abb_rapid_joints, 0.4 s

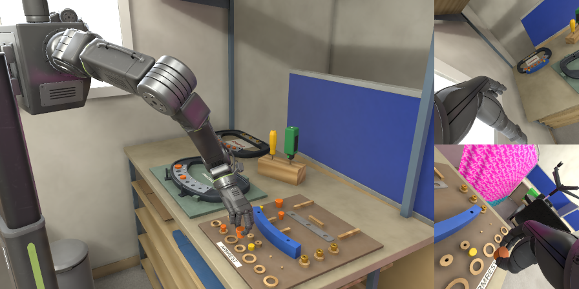R joints 53 80 -104 98 39 -69 144, 311 -545 96, 0 0 -100, -13 -99 0, 19, tips 13 22 104, 21 52 105, 5 54 105, -9 36 47, -18 35 43. L joints -67 79 94 128 86 -81 27, 383 400 488, 0 0 -100, -100 0 0, 81, tips 13 10 103, 18 -89 104, 3 -90 105, -11 -90 102, -24 -88 86. Torso joints 891. Base. Camera -247 -1087 609, 62 71 -33, 74 -67 -2
T_ROB_R: MoveAbsJ [53.1,79.8,-104.1,97.9,39.4,-68.7,144.0], vmax, fine, tool0;
T_ROB_R: g_MoveTo 19.0;
T_ROB_R: Set_thumb [12.8,21.6,104.4];
T_ROB_R: Set_index [20.8,52.2,105.4];
T_ROB_R: Set_middle [5.3,54.3,105.2];
T_ROB_R: Set_ring [-8.5,36.1,47.0];
T_ROB_R: Set_little [-18.3,34.9,42.6];
T_ROB_L: MoveAbsJ [-66.7,78.6,94.2,127.8,86.3,-80.7,26.9], vmax, fine, tool0;
T_ROB_L: g_MoveTo 80.6;
T_ROB_L: Set_thumb [12.7,10.4,103.3];
T_ROB_L: Set_index [17.7,-89.1,104.2];
T_ROB_L: Set_middle [3.3,-89.5,105.2];
T_ROB_L: Set_ring [-10.5,-90.1,102.1];
T_ROB_L: Set_little [-23.6,-87.9,85.7];
Set_torso [891.2];
Set_base [0.0,0.0,0.0];

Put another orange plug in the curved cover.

T_ROB_R: MoveAbsJ [52.9,81.1,-104.8,108.7,25.5,-68.2,136.9], vmax, fine, tool0;
T_ROB_R: g_MoveTo 4.2;
T_ROB_R: Set_thumb [13.8,33.6,101.4];
T_ROB_R: Set_index [19.4,45.6,103.2];
T_ROB_R: Set_middle [5.2,49.5,103.4];
T_ROB_R: Set_ring [-9.0,35.6,47.5];
T_ROB_R: Set_little [-17.7,34.2,43.3];
